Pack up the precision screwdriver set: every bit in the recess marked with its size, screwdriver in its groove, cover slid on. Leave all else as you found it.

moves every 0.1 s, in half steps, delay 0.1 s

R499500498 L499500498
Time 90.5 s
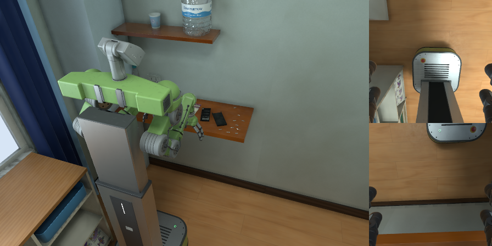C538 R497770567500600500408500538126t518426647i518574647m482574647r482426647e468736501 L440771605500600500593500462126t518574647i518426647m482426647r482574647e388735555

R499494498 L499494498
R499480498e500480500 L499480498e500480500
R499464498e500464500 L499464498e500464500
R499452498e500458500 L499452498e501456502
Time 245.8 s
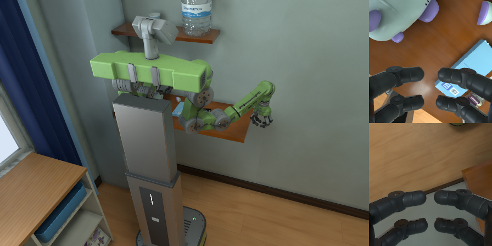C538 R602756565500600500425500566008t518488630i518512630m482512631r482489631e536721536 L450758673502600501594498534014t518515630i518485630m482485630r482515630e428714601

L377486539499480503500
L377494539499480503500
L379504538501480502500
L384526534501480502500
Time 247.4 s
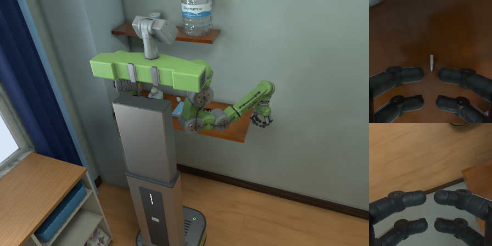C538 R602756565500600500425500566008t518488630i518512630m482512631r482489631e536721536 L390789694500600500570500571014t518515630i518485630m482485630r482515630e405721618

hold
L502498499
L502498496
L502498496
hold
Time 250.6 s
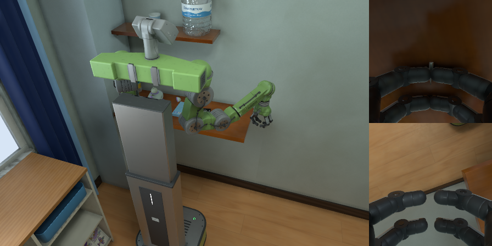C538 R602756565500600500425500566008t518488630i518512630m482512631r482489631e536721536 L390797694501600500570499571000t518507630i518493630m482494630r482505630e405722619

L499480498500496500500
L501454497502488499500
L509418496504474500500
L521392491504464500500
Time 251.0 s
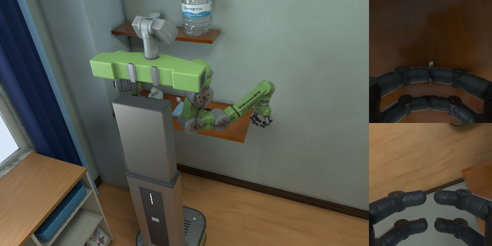C538 R602756565500600500425500566008t518488630i518512630m482512631r482489631e536721536 L390790694501600501565499576000t518507630i518493630m482494630r482505630e405722618

L536382489505458497500
L547388488505458497500
L558396486505458497500
L570408483504458495500
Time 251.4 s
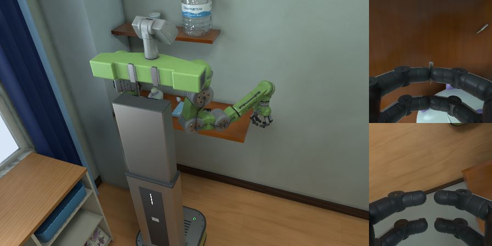C538 R602756565500600500425500566008t518488630i518512630m482512631r482489631e536721536 L399765692501600507539493592000t518507630i518493630m482494630r482505630e408719613

L590436480503456493500
L607466478503456493500
L618486476503458493500
L620496472503458493500
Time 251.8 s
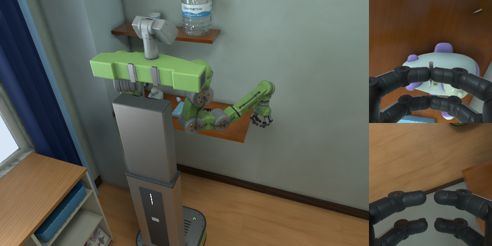C538 R602756565500600500425500566008t518488630i518512630m482512631r482489631e536721536 L419754688502599512507488599000t518507630i518493630m482494630r482506630e416718609

L619500473505458492500
L617504475503460491500
L614514474503460491500
L612524475505458490500
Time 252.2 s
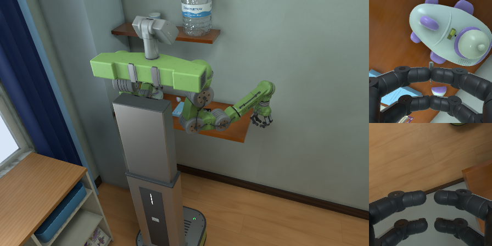C538 R602756565500600500425500566008t518488630i518512630m482512631r482489631e536721536 L446754683503599516475485596000t518507630i518493630m482494630r482506630e426723605

L611532476505458490500
L608536476505458490500
L608538476505458490500
L608538476506460487500
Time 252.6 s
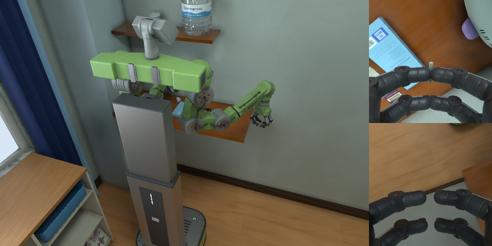C538 R602756565500600500425500566008t518488630i518512630m482512631r482489631e536721536 L471762678503598521445484582000t518507630i518493630m482494630r482506630e436730601

L610538474506460487500
L608538476506460487500
L609540477506458487500
L609540477505458485500
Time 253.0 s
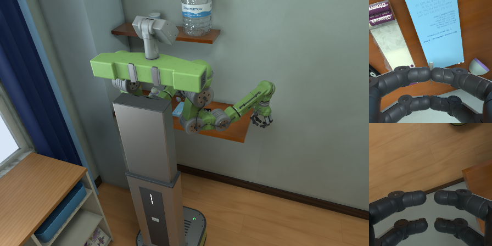C538 R602756565500600500425500566008t518488630i518512630m482512631r482489631e536721536 L496771673504597526421487560000t518507630i518493630m482494630r482506630e446733599

L609538477506460484500
L606538477506460484500
L602542477506462484500
L591546479506464484500
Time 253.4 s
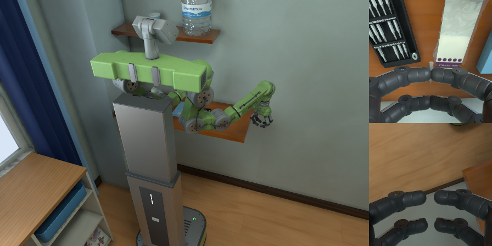C538 R602756565500600500425500566008t518488630i518512630m482512631r482489631e536721536 L521780668504595531405494532000t518507630i518493630m482494630r482506630e458731598

L558542486504476488500
L523532495502488492500
L502518499501494494500
L496504500
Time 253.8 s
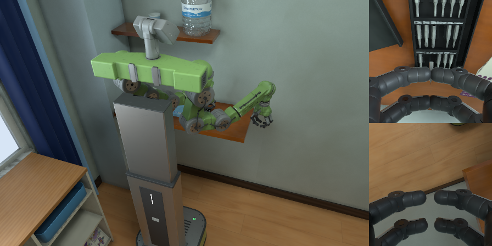C538 R603756565500600500425500566008t518488630i518512630m482512631r482489631e536721536 L532789665505594533401499516000t518507630i518493630m482494630r482506630e467726598

hold
hold
hold
hold
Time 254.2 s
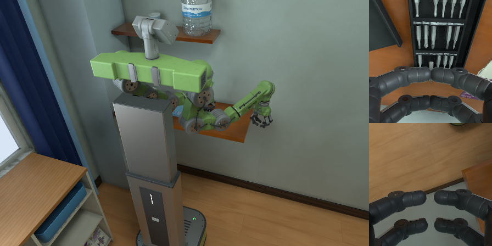C538 R602756565500600500425500566008t518488630i518512630m482512631r482489631e536721536 L532789666506594534401500516000t518507630i518493630m482494630r482506630e466726598

hold
L494498499
hold
hold
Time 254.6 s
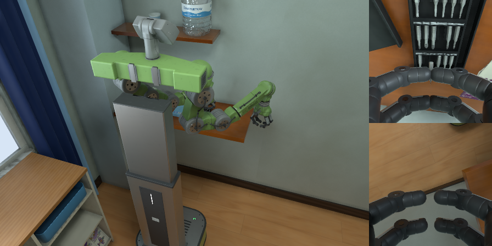C538 R602756565500600500425500566008t518488630i518512630m482512631r482489631e536721536 L532789666506594534401500516000t518507630i518493630m482494630r482505630e466727598

hold
hold
L496506500
L497514502500502500500
L496512500
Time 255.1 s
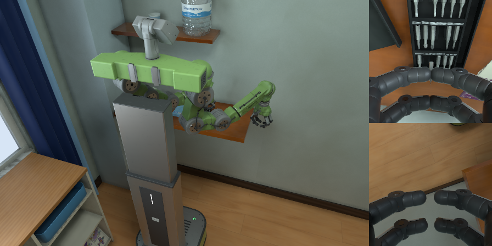C538 R602756565500600500425500566008t518488630i518512630m482512631r482489631e536721536 L532789666506594534401500516000t518507630i518493630m482494630r482505630e466727598

L494506499
L495502496
L497500495t500497498i500507496m500506497r500494497
Lt500499499i500502499m500502499r500498499
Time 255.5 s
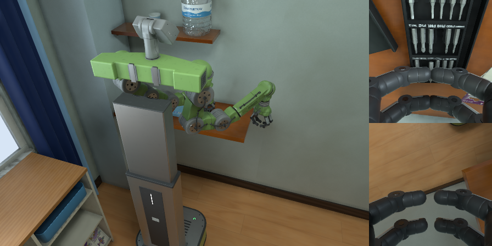C538 R602756565500600500425500566008t518488630i518512630m482512631r482489631e536721536 L531792666506594534401500517000t518507630i518493630m482494630r482506630e466727598

Lt500501500i500499500m500499500r500501500
Lt500501500i500498500
Lt500502500i500498500m500498500r500502500
Lt500504500i500496500m500496500r500504500
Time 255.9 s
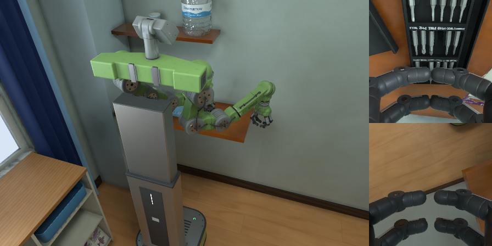C538 R602756565500600500425500566008t518488630i518512630m482512631r482489631e536721536 L531792666506594534401500517000t518508630i518492630m482493630r482507631e466727598

Lr500504500
Lm500497500r500504500
Lr500502500
hold
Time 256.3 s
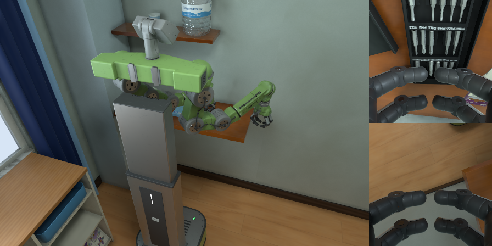C538 R602756565500600500425500566008t518488630i518512630m482512631r482489631e536721536 L531792666506594534401500517007t518511630i518489630m482489630r482511630e466727598

hold
L498484497499510506500t500503500i500497500m500497500r500503500
L497470492498524508500
L501468480496552517500
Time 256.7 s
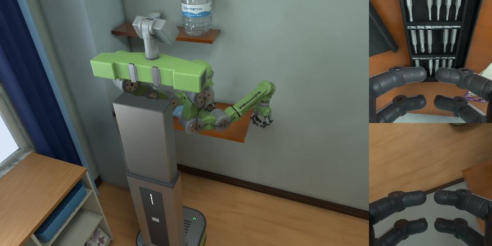C538 R602756565500600500425500566008t518488630i518512630m482512631r482489631e536721536 L532789665505594533403498522010t518513630i518487630m482487630r482513630e466727598

L504472466494578528500
L508478457492588529500
L509488451491590527500
L510494449493590526500
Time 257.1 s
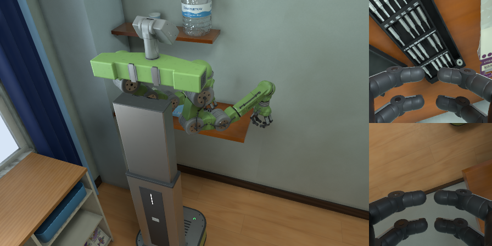C538 R602756565500600500425500566008t518488630i518512630m482512631r482489631e536721536 L533785657505597525433484572013t518515630i518485631m482485630r482515631e467726596

L510498449492592524500
L508500450490592521500
L509498451489592519500
L509496451489594516500
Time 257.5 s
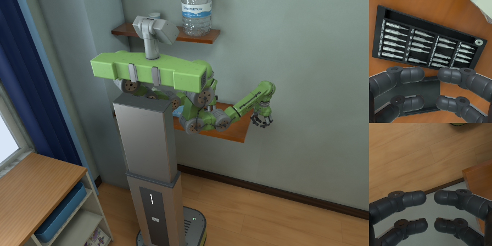C538 R602756565500600500425500566008t518488630i518512630m482512631r482489631e536721536 L536785646502599517498483599013t518515630i518485631m482485630r482515631e469725594

L509496451490594514500
L508500450489594512500
L508500450488594510500
L508498450488594508500
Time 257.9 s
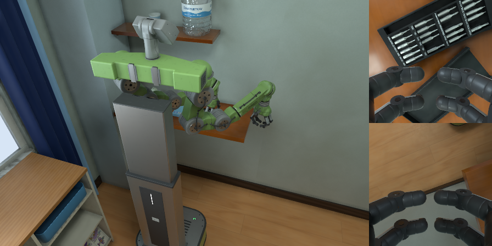C538 R602756565500600500425500566008t518488630i518512630m482512631r482489631e536721536 L538784635500600507566494575013t518515630i518485631m482485630r482515631e471723592

L508498450487594506500e511480491
L509498451487594501500
L509496451486594500500
L508498450487594499500
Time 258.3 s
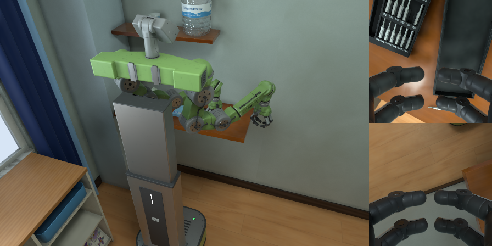C538 R602756565500600500425500566008t518488630i518512630m482512631r482489631e536721536 L541784624499600498599502513013t518515630i518485631m482485630r482515631e473719590

L509498451486592497500
L508500450485594495500
L508500450485594491500
L507506452484590489500
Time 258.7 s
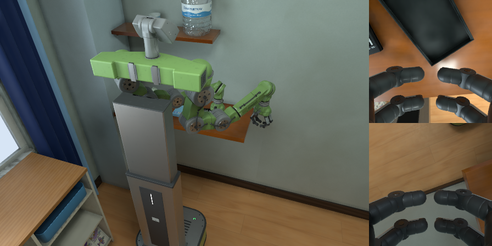C538 R602756565500600500425500566008t518488630i518512630m482512631r482489631e536721536 L543785613496599489583497445013t518515630i518485631m482485630r482515631e475717587

L506512458486582490500
L503516472490560492500
L500516488494532494500
L498508497498514497500
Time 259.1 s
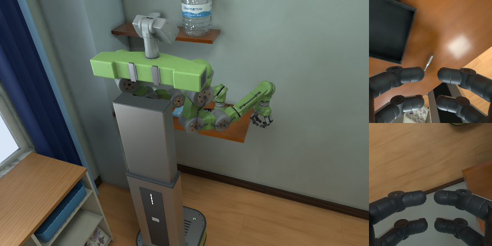C538 R602756565500600500425500566008t518488630i518512630m482512631r482489631e536721536 L545788605495598482543486411013t518515630i518485631m482485630r482515631e477715586

L496500498499504498500
hold
hold
L502502496
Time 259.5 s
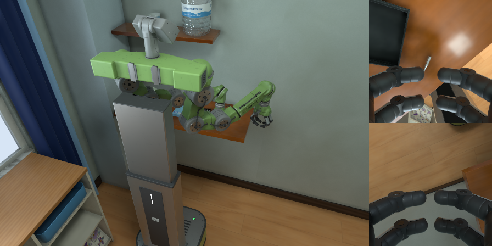C538 R602756565500600500425500566008t518488630i518512630m482512631r482489631e536721536 L545788605495598482540485410013t518515630i518485631m482485630r482515631e478715586

L507506493
L514510489
L519514485500498500500
L519518485
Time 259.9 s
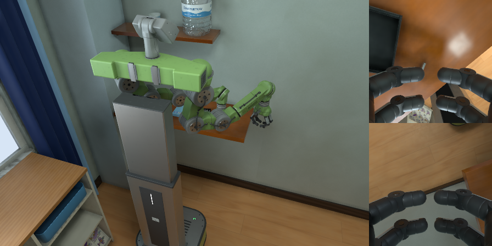C538 R602756565500600500425500566008t518488630i518512630m482512631r482489631e536721536 L548791603495598481540485410013t518515630i518485631m482485630r482515631e480714586

L513520487
L505516492
L498510497
L492504498
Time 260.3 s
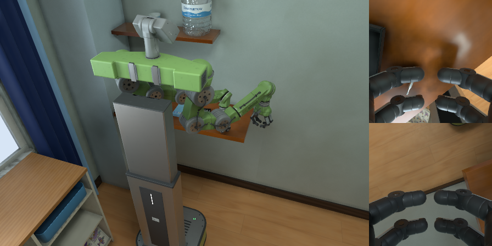C538 R602756565500600500425500566008t518488630i518512630m482512631r482489631e536721536 L551795601495598481541485410013t518515630i518485631m482485630r482515631e485710586

L487500499
L477498498
L469498496
L469498496
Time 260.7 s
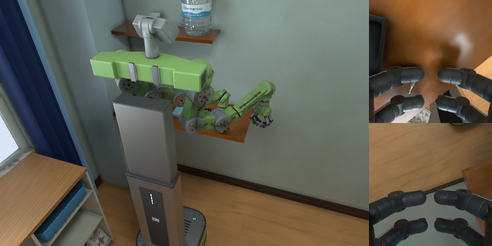C538 R602756565500600500425500566008t518488630i518512630m482512631r482489631e536721536 L548795601495598482541485410013t518515630i518486630m482485630r482515631e482713586

L472498497
L479498497
L484498498
hold
